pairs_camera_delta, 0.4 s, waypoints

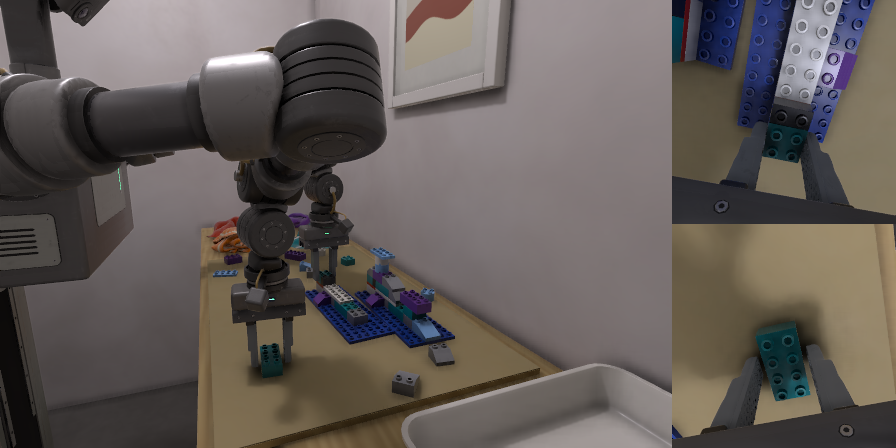R -106 214 597, 1 98 20, -97 6 -24, 41. L -28 121 885, 0 98 20, -91 9 -40, 31. Base. Camera 361, -1 -98 -20

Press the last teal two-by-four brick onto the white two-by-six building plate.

R: position x=-1 y=+0 z=+0 rotation rx=+0.0 ry=+0.0 rz=+0.0 grip=-40 | L: position x=+0 y=+0 z=+0 rotation rx=+0.0 ry=-0.1 rz=+0.1 grip=+18
